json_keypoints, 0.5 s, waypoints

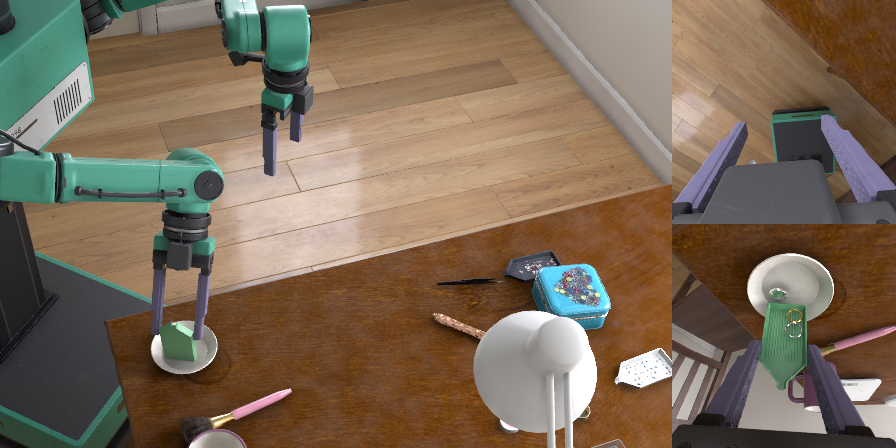R 502 -227 84, 18 -54 -82, 95 31 0, 49. L 512 89 185, 0 0 -100, 0 -100 0, 80. Camera 1002 -936 1198, -25 65 -72, 91 41 6
{"right": {"points": [480.2, -162.1, 182.4, 468.8, -237.7, 83.6, 534.4, -216.0, 83.6]}, "left": {"points": [512.3, 88.5, 305.0, 512.2, 38.6, 185.0, 512.0, 138.6, 185.0]}}

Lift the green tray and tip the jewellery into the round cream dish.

{"right": {"points": [458.0, -124.2, 159.3, 464.9, -221.7, 82.0, 526.0, -194.3, 81.9]}, "left": {"points": [512.1, 88.7, 305.0, 512.1, 38.7, 185.1, 511.9, 138.7, 185.0]}}
